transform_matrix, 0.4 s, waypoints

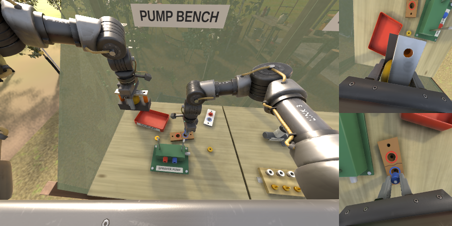R 481 -103 65, 0 1 -100, 99 13 0, 22. L 527 171 257, 0 0 -100, -100 9 0, 56. Base. Head 0 50. Camera 128 0 650, 64 0 -77, 0 -100 0
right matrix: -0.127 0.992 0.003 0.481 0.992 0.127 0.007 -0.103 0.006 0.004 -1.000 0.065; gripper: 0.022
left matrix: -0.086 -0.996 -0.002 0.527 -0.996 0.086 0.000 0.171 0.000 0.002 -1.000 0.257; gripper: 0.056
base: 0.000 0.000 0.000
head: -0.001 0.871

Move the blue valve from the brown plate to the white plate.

right matrix: -0.559 0.829 0.003 0.538 0.829 0.559 0.003 -0.187 0.001 0.005 -1.000 0.090; gripper: 0.000
left matrix: -0.086 -0.996 -0.002 0.527 -0.996 0.086 -0.001 0.171 0.001 0.002 -1.000 0.259; gripper: 0.046
